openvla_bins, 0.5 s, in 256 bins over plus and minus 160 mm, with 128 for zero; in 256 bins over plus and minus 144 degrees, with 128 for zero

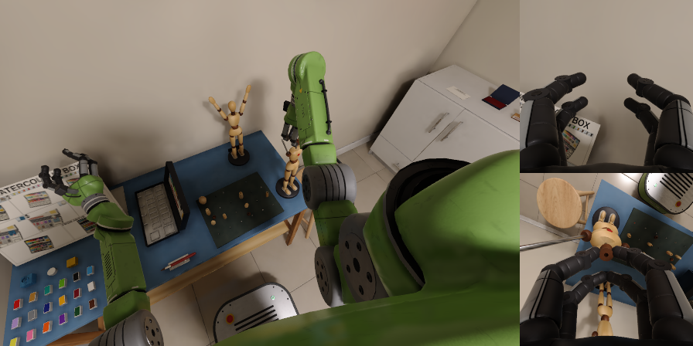R 121 -123 749, 0 57 82, -58 67 -46, 12, tips 18 -14 146, 18 14 146, -18 6 143, -18 -6 144. L -571 -29 608, -70 -70 15, 72 -68 15, 51, tips 19 34 147, 18 -34 146, -18 -34 147, -18 34 146. Base. Head -23 56. Camera 1629, 0 -56 -83

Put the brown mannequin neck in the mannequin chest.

128 138 144 128 128 128 0 128 128 128 128 128 128 128 128 128 128 128 128 128 128 128 128 128 128 104 128 128 128 128 128 128 128 128 128 128 128 128 128 128 128 128 128
